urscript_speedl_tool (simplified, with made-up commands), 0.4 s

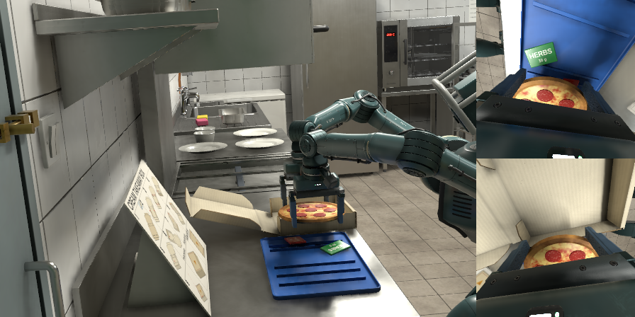R 162 492 1599, 0 100 -7, 100 1 8, 110. L 174 491 1435, 0 100 7, -100 1 -8, 110. Base. Camera 575, -1 21 98, 100 7 0

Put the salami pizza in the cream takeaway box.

right: speedl(in_tool([0.220, 0.034, -0.020, 0.00, 0.00, 0.00]), a=5)
right: rq_move(1)
left: speedl(in_tool([-0.222, -0.032, 0.019, 0.00, 0.00, 0.00]), a=5)
left: rq_move(1)
set_base([0.000, 0.000, 0.000])
